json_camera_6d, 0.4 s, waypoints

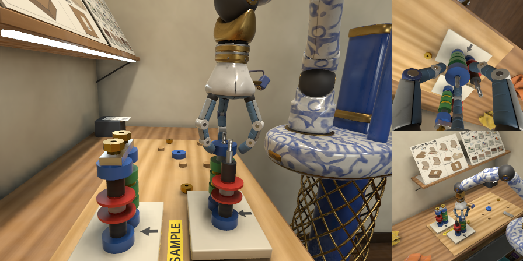R 57 24 448, -4 97 25, 7 25 -97, 52, tips 0 -34 146, 30 17 147, -30 18 146. Base. Camera 300, 4 -97 -25
{"arm": {"position": [0.057, 0.024, 0.448], "rotation": [0.997, 0.021, 0.078, 0.070, 0.248, -0.966], "gripper": 0.052, "thumb": [0.000, -0.034, 0.146], "index": [0.030, 0.017, 0.147], "middle": [-0.030, 0.018, 0.146]}, "base": [0.000, 0.000, 0.000]}

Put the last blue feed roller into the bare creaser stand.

{"arm": {"position": [0.055, 0.002, 0.448], "rotation": [0.997, 0.023, 0.074, 0.066, 0.248, -0.966], "gripper": 0.058, "thumb": [0.000, -0.037, 0.146], "index": [0.032, 0.019, 0.147], "middle": [-0.032, 0.019, 0.146]}, "base": [0.000, 0.000, 0.000]}
